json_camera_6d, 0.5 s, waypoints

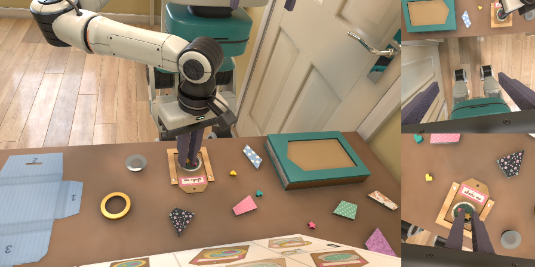R -32 59 608, -13 69 71, -87 27 -41, 15. L 140 -293 585, -13 69 71, -96 11 -27, 128. Camera 509, 13 -69 -71
{"right": {"position": [-0.032, 0.059, 0.608], "rotation": [0.475, 0.674, -0.565, -0.871, 0.267, -0.413], "gripper": 0.015}, "left": {"position": [0.140, -0.293, 0.585], "rotation": [0.265, 0.718, -0.644, -0.956, 0.107, -0.275], "gripper": 0.128}}

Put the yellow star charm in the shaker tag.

{"right": {"position": [-0.031, 0.059, 0.608], "rotation": [0.475, 0.674, -0.566, -0.871, 0.267, -0.412], "gripper": 0.030}, "left": {"position": [0.140, -0.293, 0.585], "rotation": [0.265, 0.718, -0.643, -0.956, 0.107, -0.275], "gripper": 0.128}}
